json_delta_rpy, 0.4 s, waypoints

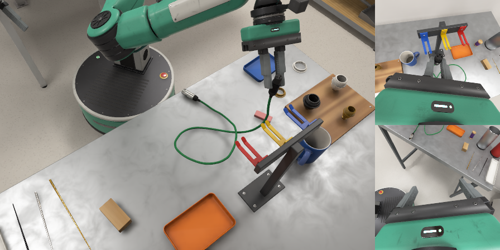R 504 15 221, 16 75 -64, 95 4 30, 110. L 495 724 303, 59 39 -71, 54 -84 -2, 17. Camera 953 667 794, -50 -15 -85, -32 95 3

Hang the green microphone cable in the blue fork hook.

{"right": {"position": {"x": 0.4, "y": -1.0, "z": -0.2}}, "left": {"position": {"x": -5.3, "y": 21.6, "z": 2.0}, "rotation": {"roll": -0.9, "pitch": -1.1, "yaw": 1.0}, "grip": 0.00}}
